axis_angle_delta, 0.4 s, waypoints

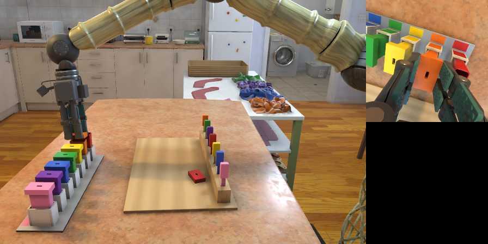R 782 -720 117, 3 20 -98, -67 -73 -17, 30. Base. Camera 1112 126 454, -62 -71 -34, -75 66 1

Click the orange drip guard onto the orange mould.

position: 0.0 0.7 -0.5; rotation: 0.53 -0.78 0.33 0.1; gripper: 0.1
base: 0.0 0.0 0.0
